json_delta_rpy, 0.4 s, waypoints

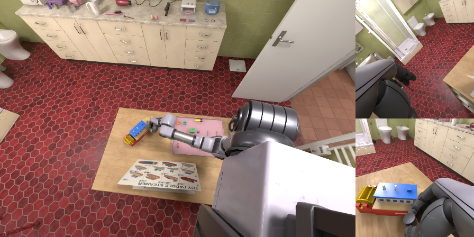R 455 -274 134, 17 45 -87, 79 -59 -15, 16, tips 15 30 124, 22 61 126, 5 60 125, -12 43 56, -28 40 51. L 242 294 698, 0 0 -100, -100 0 0, 96, tips 15 12 123, 26 -105 124, 5 -106 125, -16 -106 122, -40 -102 103. Base. Head -69 65. Camera 181 -56 980, 15 -39 -91, -94 -35 0

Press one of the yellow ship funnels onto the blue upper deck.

{"right": {"position": {"x": 95.3, "y": 30.7, "z": 20.4}, "rotation": {"roll": 16.4, "pitch": -17.1, "yaw": 6.9}, "grip": 0.01, "thumb": {"thumb_x": 6.0, "thumb_y": 37.7, "thumb_z": -17.9}, "index": {"index_x": -2.0, "index_y": -22.8, "index_z": -9.9}, "middle": {"middle_x": 0.0, "middle_y": -16.6, "middle_z": -8.0}, "ring": {"ring_x": 0.2, "ring_y": 0.1, "ring_z": 0.0}, "little": {"little_x": 0.2, "little_y": 0.1, "little_z": -0.1}}, "left": {"position": {"x": -0.3, "y": -0.1, "z": -0.2}}, "head": {"pan": 0.1, "tilt": 0.0}}
